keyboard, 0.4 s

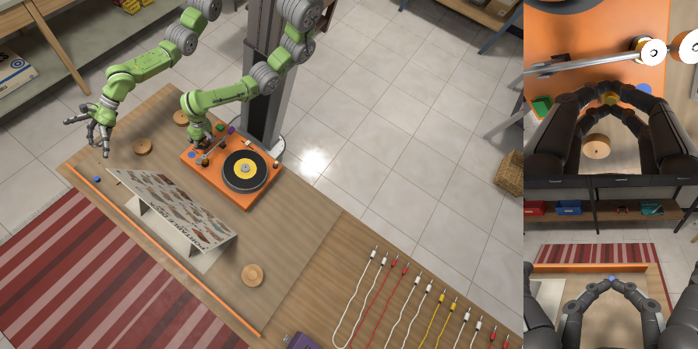R -522 895 521, -49 58 -65, -80 0 60, 126, tips 18 -98 131, 18 104 128, -18 7 145, -18 -7 146. L -148 1005 606, 0 100 0, -75 0 -67, 0, tips 19 6 146, 18 -6 147, -18 -7 146, -18 6 146. Base. Camera 1114, 9 90 43, 100 -10 0

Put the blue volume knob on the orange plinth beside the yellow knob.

R> a14 r10 s18 e1 L> d6 r23 s9 k1 j1 ring 0 1 1
